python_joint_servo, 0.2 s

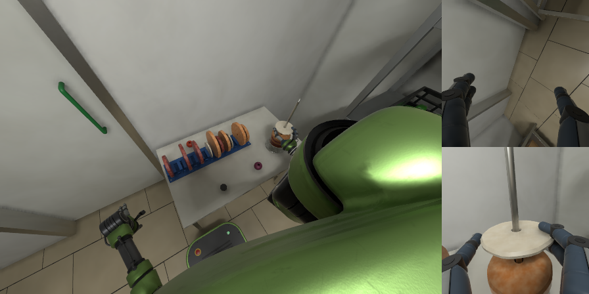R joints 72 13 63 93 -83 -16, 447 -695 202, 87 -49 4, -49 -87 1, 92, tips 0 -64 146, 12 46 147, -12 45 146. L joints 16 -13 103 0 -91 0, 448 326 43, 60 18 -78, -75 -21 -63, 126, tips 0 75 145, 12 -74 147, -12 -74 147. Torso joints 647. Base. Head -29 56. Camera 95 -36 922, 49 -27 -83, -48 -88 0
right.servo_j([1.259, 0.232, 1.099, 1.625, -1.450, -0.275])
right.gripper.move(0.092)
right.move_thumb(0.000, -0.064, 0.146)
right.move_index(0.012, 0.046, 0.147)
right.move_middle(-0.012, 0.045, 0.146)
left.servo_j([0.276, -0.223, 1.804, -0.006, -1.596, 0.003])
left.gripper.move(0.126)
left.move_thumb(0.000, 0.075, 0.145)
left.move_index(0.012, -0.074, 0.147)
left.move_middle(-0.012, -0.074, 0.147)
torso.move(0.647)
base.move(0.000, 0.000, 0.000)
head.move(-0.499, 0.971)

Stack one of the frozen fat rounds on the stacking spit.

right.servo_j([1.259, 0.274, 0.944, 1.633, -1.452, -0.382])
right.gripper.move(0.077)
right.move_thumb(0.000, -0.060, 0.147)
right.move_index(0.012, 0.044, 0.147)
right.move_middle(-0.012, 0.042, 0.146)
